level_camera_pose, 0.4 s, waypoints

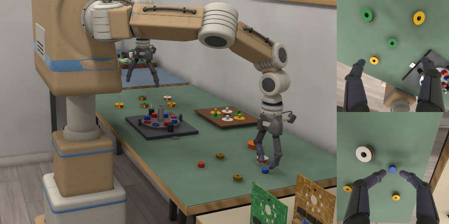R 300 507 1180, 0 100 1, 40 0 -92, 30, tips 0 -23 146, 0 23 146. L -97 426 1805, 0 100 0, 85 0 -53, 126, tips 0 75 146, 0 -74 146. Base. Camera 543, 1 30 96, 100 -3 0
R575627545500600501540500408030t500500500i500500500 L476607701500600500585500447126t500500500i500500500 B500500500

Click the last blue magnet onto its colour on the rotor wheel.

R575631545500600500540501408015t500509500i500493500
